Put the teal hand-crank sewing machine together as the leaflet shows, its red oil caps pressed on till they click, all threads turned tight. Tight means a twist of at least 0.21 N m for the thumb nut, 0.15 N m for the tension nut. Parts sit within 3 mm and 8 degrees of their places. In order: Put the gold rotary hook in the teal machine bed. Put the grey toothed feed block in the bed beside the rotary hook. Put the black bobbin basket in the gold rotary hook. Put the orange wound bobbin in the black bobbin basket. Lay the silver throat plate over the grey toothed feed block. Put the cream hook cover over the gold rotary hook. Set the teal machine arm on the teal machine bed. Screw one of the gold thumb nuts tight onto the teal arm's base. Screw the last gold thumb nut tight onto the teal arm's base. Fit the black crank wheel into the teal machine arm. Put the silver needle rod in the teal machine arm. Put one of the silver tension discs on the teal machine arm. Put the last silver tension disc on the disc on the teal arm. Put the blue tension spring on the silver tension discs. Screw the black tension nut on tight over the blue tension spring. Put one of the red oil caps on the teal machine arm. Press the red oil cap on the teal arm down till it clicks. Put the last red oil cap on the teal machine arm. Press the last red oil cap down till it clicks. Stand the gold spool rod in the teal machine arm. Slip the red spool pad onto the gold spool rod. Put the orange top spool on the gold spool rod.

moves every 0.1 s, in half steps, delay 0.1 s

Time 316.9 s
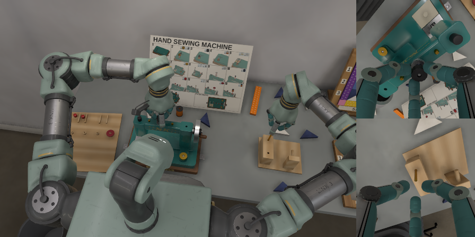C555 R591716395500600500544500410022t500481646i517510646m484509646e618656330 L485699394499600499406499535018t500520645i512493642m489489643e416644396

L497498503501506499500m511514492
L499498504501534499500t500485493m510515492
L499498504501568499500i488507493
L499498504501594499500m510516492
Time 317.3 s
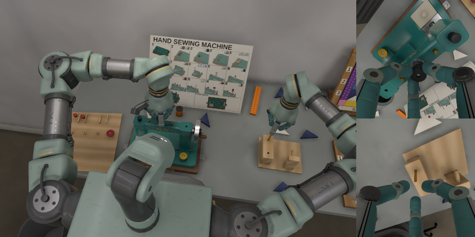C555 R591716395500600501544501410022t500481646i517510646m484509646e618656330 L485699393499600500409499542017t500520645i511493642m488489644e416644396

L500498506501608499500
L501498507501614499500
L501498507501616499500i491509494m513515490
L504498507501616499500
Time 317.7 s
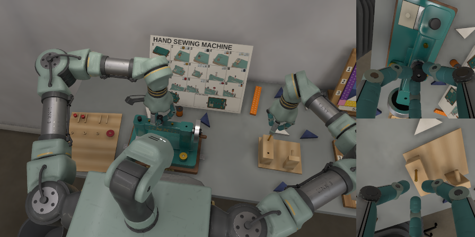C555 R590715395500600501544501410022t500481646i517510646m484509646e618656330 L485699393500600500445500584017t500520645i509491642m486491644e415641395

L501498504500616500500i491512493m513513491
L500498503500616500500i492514492m513510492
L500498503501616499500i493516492
L500498503501616499500i495519492m514506492
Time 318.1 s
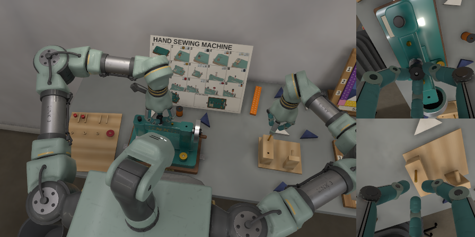C555 R591716395500600500544501410022t500481646i517510646m484509646e618656330 L485699394500600500503500600017t500519645i508487642m486496643e415637394

L497496503501610499500i495521492m513503493
L497496503501582499500i497523492m513500494
Lt500484493i497525492m514499495
L497496503500522500500i499527492m515497495
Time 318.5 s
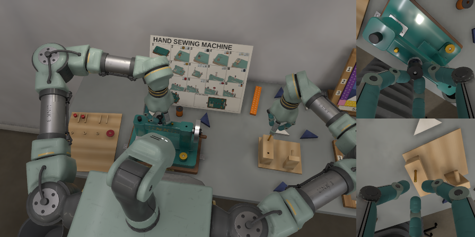C555 R591716395500600501544501410022t500481646i517510646m484509646e618656330 L486699394500600500554500584015t500519645i505485641m487500642e415635393

Li498527492m514495496
hold
Lt499485492m513493496
L493496507501498499500t499488494i496520493m509499496
L493496507501490499500t500496498i498505498m504499499
